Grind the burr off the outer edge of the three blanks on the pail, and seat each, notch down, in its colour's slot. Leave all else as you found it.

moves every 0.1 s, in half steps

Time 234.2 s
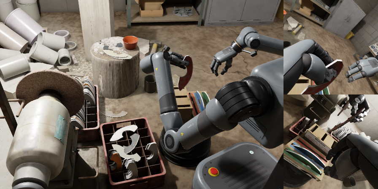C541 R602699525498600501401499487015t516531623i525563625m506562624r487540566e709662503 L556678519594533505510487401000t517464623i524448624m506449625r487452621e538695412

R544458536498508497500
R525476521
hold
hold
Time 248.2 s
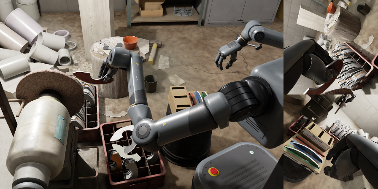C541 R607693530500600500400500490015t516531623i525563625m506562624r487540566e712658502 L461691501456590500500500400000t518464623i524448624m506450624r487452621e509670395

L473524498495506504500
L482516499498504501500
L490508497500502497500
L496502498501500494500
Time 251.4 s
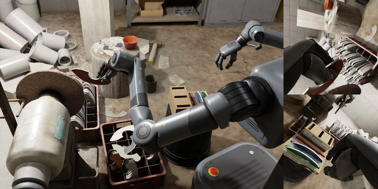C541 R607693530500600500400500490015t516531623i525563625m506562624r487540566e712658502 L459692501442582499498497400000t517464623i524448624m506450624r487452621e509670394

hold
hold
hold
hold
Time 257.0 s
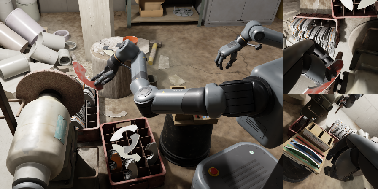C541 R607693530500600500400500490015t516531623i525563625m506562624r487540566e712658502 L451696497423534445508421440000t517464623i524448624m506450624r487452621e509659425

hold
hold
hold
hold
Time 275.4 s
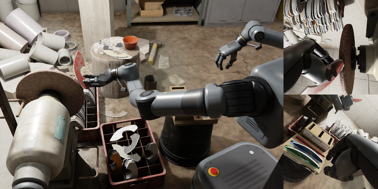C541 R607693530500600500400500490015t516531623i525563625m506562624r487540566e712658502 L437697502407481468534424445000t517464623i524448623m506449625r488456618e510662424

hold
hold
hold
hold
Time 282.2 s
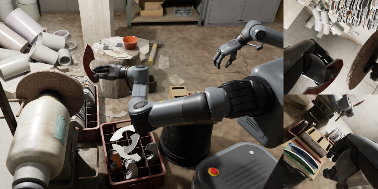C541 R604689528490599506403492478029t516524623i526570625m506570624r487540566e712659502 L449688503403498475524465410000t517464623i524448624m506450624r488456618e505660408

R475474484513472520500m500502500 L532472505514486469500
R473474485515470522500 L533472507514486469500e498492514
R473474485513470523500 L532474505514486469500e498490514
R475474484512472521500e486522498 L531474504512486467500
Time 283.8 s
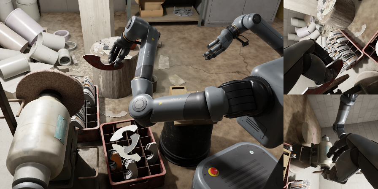C541 R578667516426567503471472408031t516523623i526571625m506571624r487540566e693672506 L475670502459586469521475405000t517464623i524448624m506450624r488456618e505658413

R466482486514474524500 L522478495511492466500
R462486484513476526500 L521478494511492466500
R459490484512478528500 L522478495512492467500
R458496485511480530500 L523478494512492467500
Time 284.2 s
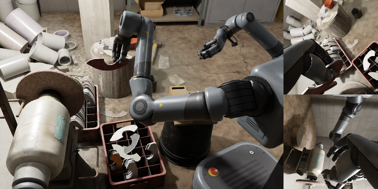C541 R570664513414551495493478403031t516523623i526571625m506571624r487540566e684675507 L480666501484595475520479404000t517464623i524448624m506450624r488456618e506660414

R453500486512482531500 L523480494511492466500e503506500
R450504486510482533500 L522480495511492466500e503506500
R449506484510482533500 L522480495512492467500e503508498
R449504484510484533500 L522480495512492467500e501504492
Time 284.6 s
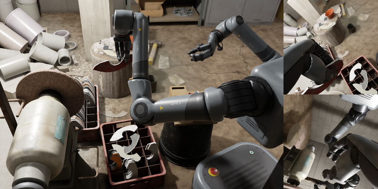C541 R559664509406530486510487401031t516523623i526571625m506571624r487540566e673680505 L486662501509598484520482404000t517464623i524448624m506450624r488456618e506661415

R449504484510484533500 L523480494514492466500e496500485
R450504486509484531500 L522480495514492466500e498504484
R456504486510486528500 L521482494511492466500e499504483
R464502490507488522500 L523482494511492466500e498504478
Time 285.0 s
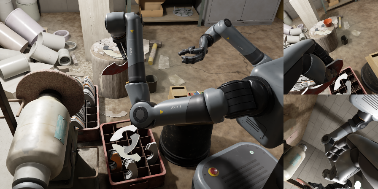C541 R549664507403512478522496402031t516523623i526571625m506571624r487540566e662682503 L491658500532595492522485404000t517464623i524448624m506450624r488456618e506662411

R481502495503494513500 L523482494512494467500e502512483
R493500498 L525486496514494466500e508522491
L526486497514496466500
L526490497514498466500
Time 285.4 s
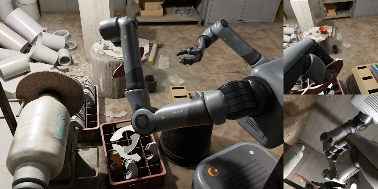C541 R547664506403507475525499403031t516523623i526571625m506571624r487540566e659683502 L498654499557582504522489403000t517464623i524448624m506450624r488456618e507666408

L526492500514502466500
L526494500514504466500
L527494502515504468500
L527494502517504466500
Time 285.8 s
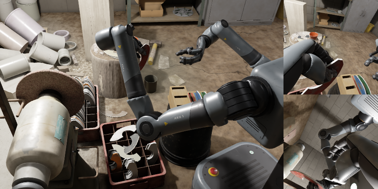C541 R547664506403507476524498403031t516523623i526571625m506571624r487540566e659683502 L505652500576564511518495402000t517464623i524448624m506450624r488456618e511672409

L528494503514504466500
L530496502514504466500
L528496500515504468500
L528496500517504466500
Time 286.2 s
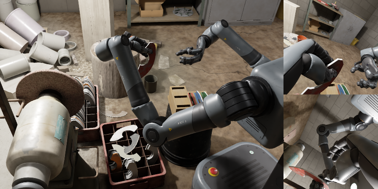C541 R547664506403507476524498403031t516523623i526571625m506571624r487540566e659683502 L510651500588545513515501401000t517464623i524448624m506450624r488456618e517680409

L528494503517504466500
L528496503515504468500
L525496503513502472500
L521498501510502477500
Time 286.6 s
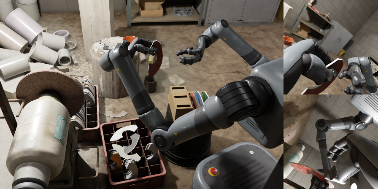C541 R547664506403507476524498403031t516523623i526571625m506571624r487540566e659683502 L517648501597520515514510401000t517464623i524448624m506450624r488456618e525687410

L510498500504502486500
hold
L500500500500500500500
hold
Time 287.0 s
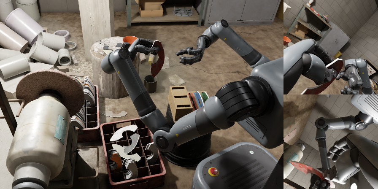C541 R547664506403507476524498403031t516523623i526571625m506571624r487540566e659683502 L518648500598516515513510401000t517464623i524448624m506450624r488456618e527688410

hold
hold
hold
hold
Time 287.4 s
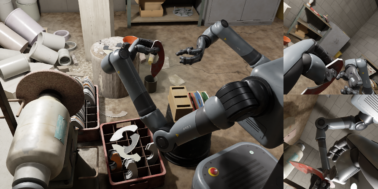C541 R547664506403507476524498403031t516523623i526571625m506571624r487540566e659683502 L518648500598516515513510401000t517464623i524448624m506450624r488456618e527688410

hold
hold
hold
R483504495
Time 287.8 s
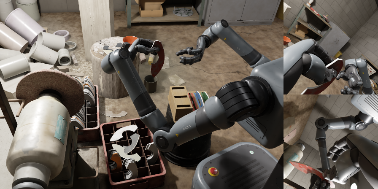C541 R546664506403507476524498403031t516523623i526571625m506571624r487540566e659683502 L518648500598516515513510401000t517464623i524448624m506450624r488456618e527688410

R463508489500502500500
R446510484
R442510482500502500500
R444510483502504499500
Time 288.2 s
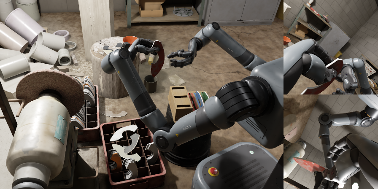C541 R535666502403507477523498403031t516523623i526571625m506571624r487540566e652682501 L518648500598516515513510401000t517464623i524448624m506450624r488456618e527688410

R449510484e467488500
R459504489e473486501
R471502492e479490499
R483500495
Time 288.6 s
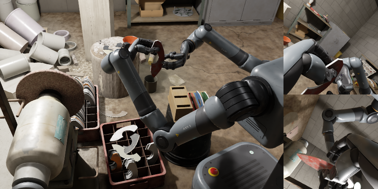C541 R527667501403507478522499403031t516523623i526571625m506571624r487540566e645679501 L518648500598516515513510401000t517464623i524448624m506450624r488456618e527688410

hold
R500500500
hold
hold
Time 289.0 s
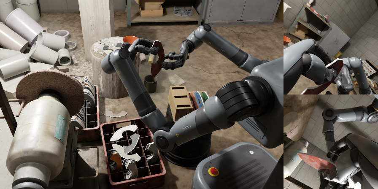C541 R526667500403507478522499402031t516523623i526571625m506571624r487540566e645679501 L518648500598516515513510401000t517464623i524448624m506450624r488456618e527688410

hold
hold
hold
hold
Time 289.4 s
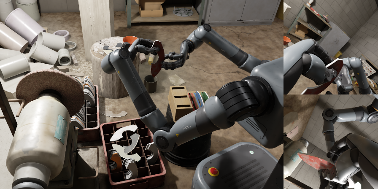C541 R527667500403507478522499402031t516523623i526571625m506571624r487540566e645679501 L518648500598516515513510401000t517464623i524448624m506450624r488456618e527688410

hold
hold
hold
hold
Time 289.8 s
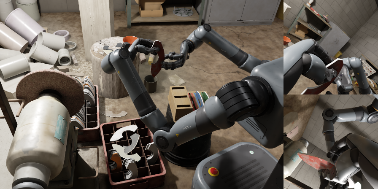C541 R527667500403507478522499402031t516523623i526571625m506571624r487540566e645679501 L518648500598516515513510401000t517464623i524448624m506450624r488456618e527688410

hold
hold
hold
hold
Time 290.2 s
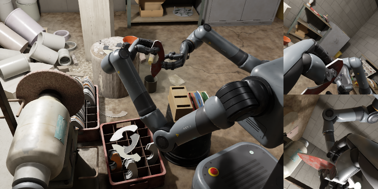C541 R527667500403507478522499402031t516523623i526571625m506571624r487540566e645679501 L518648500598516515513510401000t517464623i524448624m506450624r488456618e527688410

hold
Rt500502500i500497500m500498500
R502500499t500505500i500495500m500495500
hold
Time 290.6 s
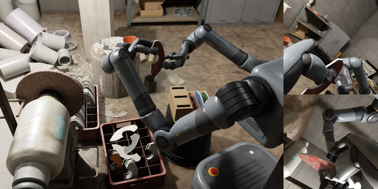C541 R527667500403507478522499402025t516526623i525567625m506568624r487540566e645679501 L518648500598516515513510401000t517464623i524448624m506450624r488456618e527688410

Rt500504500i500495500m500495500
Rt500503500i500495500m500495500
Rt500503500i500495500m500495500
Rt500503500i500495500m500495500 Lt503470486i499517492m500515491
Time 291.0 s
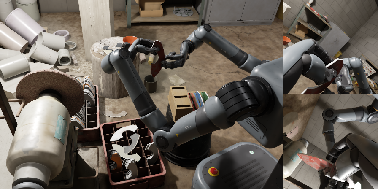C541 R527667500403507478522499402015t516530623i525562625m506562624r487540566e645679501 L518648500598516515513510401000t517464623i524448624m506450624r488456618e527688410

Rt500504500i500495500m500495500
Rt500504500i500495500m500495500
Rt500504500i499495500m500495500
Rt500504500i499494500m500495500
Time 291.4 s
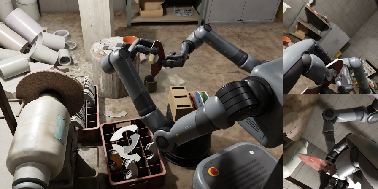C541 R527667500403507478522499402005t517534623i524556625m506556625r487540566e645679501 L518648500598516515513510401000t517464623i524448624m506450624r488456618e527688410

Rt500504500m500495500
Rt500501500i500498500m500499500
Rt502514495i499493496m500494496r500500499
Rt504527488i499486493m500488492r500500497
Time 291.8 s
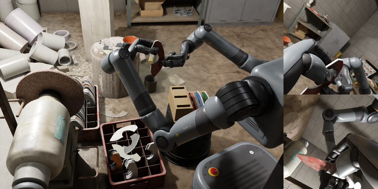C541 R527667500403507478522499402001t517536623i524553625m506553625r487540566e645679501 L518648500598516515513510401000t517464623i524448624m506450624r488456618e527688410

Rt505535482i499482491m500484490
Rt505533483r500500497
Ri498481491m500484490r500500497
Rr500500497 Lt503471487i499516492m500514491
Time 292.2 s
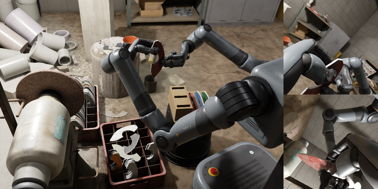C541 R527667500403507478522499402000t516538623i524553625m506553624r487540562e645679501 L518648500598516515513510401000t517464623i524448624m506450624r488456618e527688410

Rr500500497 Lt501486495i499508497m500507496
Lt500501500i500499500m500501500
Rr500501497 Lm500499500r500499500
Lt500501500i500498500m500498500r500498500
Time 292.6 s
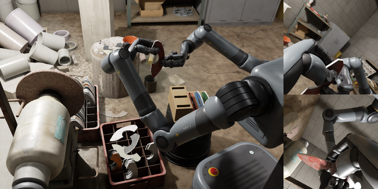C541 R527667500403507478522499402000t516538623i524553625m506553624r487541558e645679501 L518648500598516515513510401003t517466623i524446624m506448625r488455618e527688410

Lt500501500i500498500m500498500r500497500
Rr500501499 Lt500502500i500497500m500497500r500496500
Lt500508500i501490500m500488500r499490501
Lt500509500i501488500m500487499r499485502
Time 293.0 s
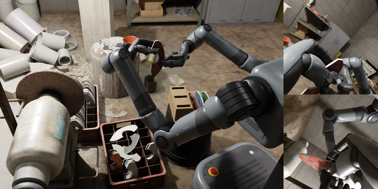C541 R527667500403507478522499402000t516538623i524553625m506553624r487542557e645679501 L518648500598516515513510401015t517471623i525439624m506440625r487447619e527688410

Lt500505500m500489500
Lr499489501
Lr499492501
hold
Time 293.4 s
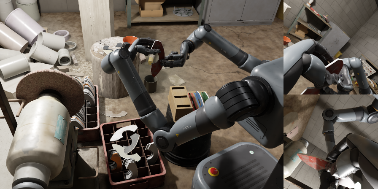C541 R527667500403507478522499402000t516538623i524553625m506553624r487542557e645679501 L518648500598516515513510401026t517474623i525433624m506432625r486433621e527688410

hold
hold
hold
hold
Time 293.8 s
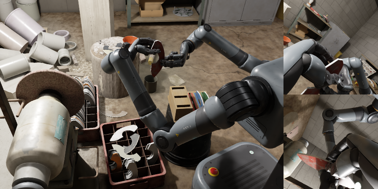C541 R527667500403507478522499402000t516538623i524553625m506553624r487542557e645679501 L518648500598516515513510401026t517474623i525433624m506432625r486432621e527688410

hold
L497500500
L482496496497498502500
L458492492491494505500
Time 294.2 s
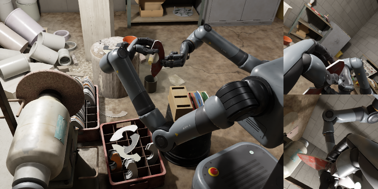C541 R527667500403507478522499402000t516538623i524553625m506553624r487542557e645679501 L515648500597517515514509401026t517474623i525433624m506432625r486432621e526688410

R518496504499500498500 L449496484486490511500
R543492509499502496500 L457502481479486519500
R561490516496506488500 L473508478479484525500
R567490513492512481500 L484514477478482527500
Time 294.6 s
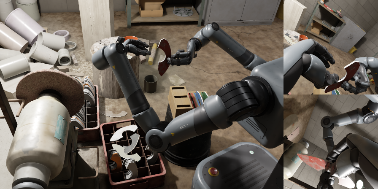C541 R536666503403513481519495402000t516538623i524553625m506553624r487542557e652681502 L507649496592533522524498403026t517474623i525433624m506432625r486432621e520683406

R557494511490516475500 L490518477478482527500
R539498505489518473500 L491516479478484527500
R527502502487520474500 L492518481478484527500
R522504503486520473500e540492512 L492518481478484527500
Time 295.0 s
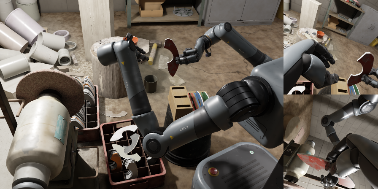C541 R545666504405531493502484401000t516538623i524553625m506553624r487542557e663682503 L504654492579555526538488408026t517474623i525433624m506432625r486432621e517681397

R524504504488520472500 L492518481478484527500
R524502504489520473500 L492516481478484527500e490488475
R524502504487520474500 L492518481478484527500
R524502504486520473500 L492518481478484527500
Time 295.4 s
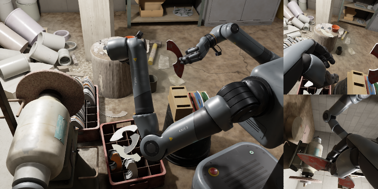C541 R549668505412547501486477404000t516538623i524553625m506553624r487542557e671679506 L502658488565572525550484415026t517474623i525433624m506432625r486432621e514678391

R522504503488520472500 L492518481478484527500
R522504503488520472500 L494518482478484527500
R524502504488522472500 L494518482478484527500
R522502505488522472500 L494520482478484527500
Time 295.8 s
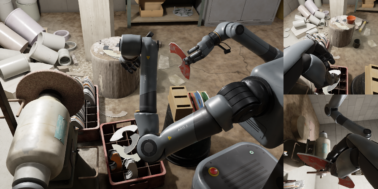C541 R555669506427567509464473411000t516538623i524553625m506553624r487542557e676675509 L499664484544588518565483426026t517474623i525433624m506432625r486432621e512673386

R521504504489520473500 L494520482478484527500
R521504504489520473500 L494520482477484526500
R521504504486520473500 L494520482479484525500
R522504505486520473500 L494520482480484526500
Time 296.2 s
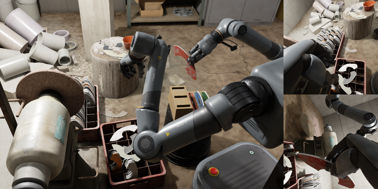C541 R560671507444582512446474420000t516538623i524553625m506553624r487542557e678671511 L497668479524597508577486438026t517474623i525433624m506432625r486432621e509668383

R522504505488520472500 L492522483478484527500
R522504505488522472500 L492520483478484527500
R519508505489522473500 L492520483478484527500
R519516505487522474500 L494522482478486527500
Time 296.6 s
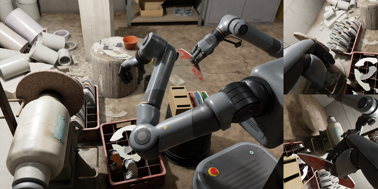C541 R565672508461591511431479430000t516538623i524553625m506553624r487542557e679667514 L495673476506600495585492448026t517474623i525433624m506432625r486432621e506662382

R519530505487524474500 L492528481477488529500
R518544504487526477500 L488532479478492530500
R517562502487526480500 L485540474478498530500
R517578502489528483500 L481544469478504530500
